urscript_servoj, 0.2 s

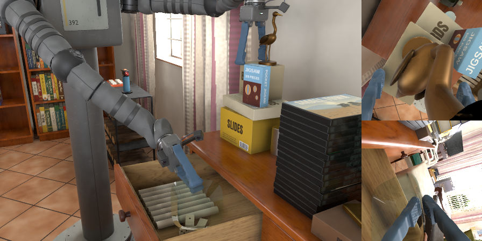R joints 57 -5 -113 34 9 -74 -111, 767 -79 749, 93 -29 -21, 13 -25 96, 3. L joints 82 39 -70 72 126 -129 83, 637 303 1005, 0 0 -100, 9 -100 0, 124. Camera 1259 -556 1138, -71 63 -31, 66 75 -2
servoj([0.9867, -0.0871, -1.9645, 0.5958, 0.1622, -1.2961, -1.9431]) # right
rq_move(248) # right
servoj([1.4371, 0.6745, -1.2154, 1.2637, 2.1954, -2.2534, 1.4454]) # left
rq_move(0) # left

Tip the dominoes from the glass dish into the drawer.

servoj([0.9967, -0.0731, -1.9489, 0.6289, 0.1810, -1.3095, -1.9537]) # right
rq_move(255) # right
